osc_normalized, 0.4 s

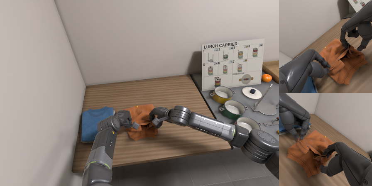R 706 69 52, 9 20 -98, 99 7 10, 32, tips 15 23 124, 24 70 125, 6 70 125, -10 40 66, -22 39 59. L 734 202 63, 8 -19 -98, -89 43 -16, 0, tips 15 -38 125, 23 -47 125, 8 -51 126, -10 -43 56, -22 -42 51. Base. Camera 242 279 764, 69 -20 -69, -32 -95 -4

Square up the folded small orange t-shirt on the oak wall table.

[0.035, 0.001, 0.009, -0.013, -0.005, 0.000, 0.62, 0.001, 0.036, 0.000, 0.000, -0.050, 0.000, 0.000, -0.040, 0.000, 0.000, 0.000, 0.000, 0.000, 0.000, 0.000, 0.000, 0.000, 0.000, 0.000, 0.000, 0.000, 1.00, 0.000, 0.000, 0.000, 0.000, 0.000, 0.000, 0.000, 0.000, 0.000, 0.000, 0.000, 0.000, 0.000, 0.000, 0.000, 0.000, 0.000, 0.000]
